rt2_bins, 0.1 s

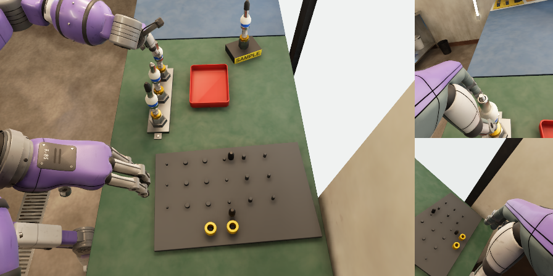R 417 -46 381, 0 0 -100, 100 0 0, 96, tips 15 -12 123, 21 106 124, 4 106 125, -13 107 122. L 504 497 138, 33 9 -94, 25 -97 0, 18, tips 15 -23 125, 14 -69 126, 6 -43 68, -10 -42 60. Base. Camera 558 -250 806, 6 51 -86, 98 -18 -4

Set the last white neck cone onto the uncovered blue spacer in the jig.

0 128 128 128 128 128 128 0 128 128 128 128 128 128 128 128 128 128 128 128 128 128 128 128 128 128 206 129 129 128 128 126 128 128 128 128 128 128 128 128 128 128
